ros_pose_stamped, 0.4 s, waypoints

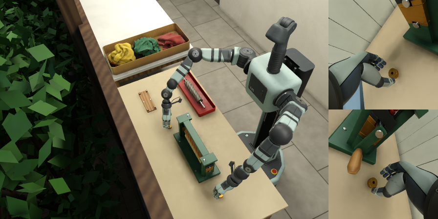R 606 -196 51, 0 1 -100, 51 86 1, 43, tips 12 11 104, 18 67 105, 3 67 106, -11 67 102. L 538 339 50, 0 0 -100, -100 1 0, 43, tips 13 -12 104, 17 -67 105, 3 -67 106, -11 -67 102. Base. Camera 914 783 1487, -18 -60 -78, -92 39 -9
right_pose: {position: {x: 0.6060, y: -0.1964, z: 0.0508}, orientation: {x: 0.265, y: 0.964, z: 0.006, w: 0.001}}
right_gripper: {position: 0.0429}
right_thumb: {thumb_x: 0.0125, thumb_y: 0.0114, thumb_z: 0.1041}
right_index: {index_x: 0.0176, index_y: 0.0665, index_z: 0.1051}
right_middle: {middle_x: 0.0034, middle_y: 0.0672, middle_z: 0.1057}
right_ring: {ring_x: -0.0108, ring_y: 0.0667, ring_z: 0.1022}
left_pose: {position: {x: 0.5379, y: 0.3395, z: 0.0504}, orientation: {x: 0.702, y: -0.712, z: 0.000, w: 0.000}}
left_gripper: {position: 0.0428}
left_thumb: {thumb_x: 0.0127, thumb_y: -0.0115, thumb_z: 0.1045}
left_index: {index_x: 0.0172, index_y: -0.0668, index_z: 0.1054}
left_middle: {middle_x: 0.0029, middle_y: -0.0671, middle_z: 0.1056}
left_ring: {ring_x: -0.0107, ring_y: -0.0669, ring_z: 0.1022}
base: {forward: 0.0000, left: 0.0000, turn_left: 0.000}

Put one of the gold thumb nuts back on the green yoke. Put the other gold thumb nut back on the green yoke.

right_pose: {position: {x: 0.6060, y: -0.1987, z: 0.0326}, orientation: {x: 0.258, y: 0.966, z: 0.007, w: 0.002}}
right_gripper: {position: 0.0427}
right_thumb: {thumb_x: 0.0125, thumb_y: 0.0117, thumb_z: 0.1041}
right_index: {index_x: 0.0176, index_y: 0.0654, index_z: 0.1051}
right_middle: {middle_x: 0.0034, middle_y: 0.0662, middle_z: 0.1052}
right_ring: {ring_x: -0.0108, ring_y: 0.0658, ring_z: 0.1022}
left_pose: {position: {x: 0.5373, y: 0.3411, z: 0.0327}, orientation: {x: 0.703, y: -0.711, z: 0.005, w: 0.000}}
left_gripper: {position: 0.0429}
left_thumb: {thumb_x: 0.0127, thumb_y: -0.0127, thumb_z: 0.1045}
left_index: {index_x: 0.0172, index_y: -0.0659, index_z: 0.1054}
left_middle: {middle_x: 0.0030, middle_y: -0.0662, middle_z: 0.1056}
left_ring: {ring_x: -0.0107, ring_y: -0.0660, ring_z: 0.1022}
base: {forward: -0.0001, left: 0.0000, turn_left: 0.000}
